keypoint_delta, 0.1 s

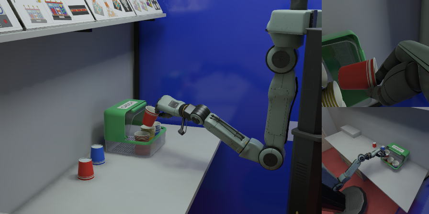R -5 539 1890, -32 50 80, -76 -64 10, 0, tips 19 47 148, 23 61 150, 8 54 76, -14 52 67. Base. Camera 742, 0 26 97, 100 -1 0

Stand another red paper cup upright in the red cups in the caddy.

R482527477496476512495477508t502510497i501490497m500499501r500499501 B500500500
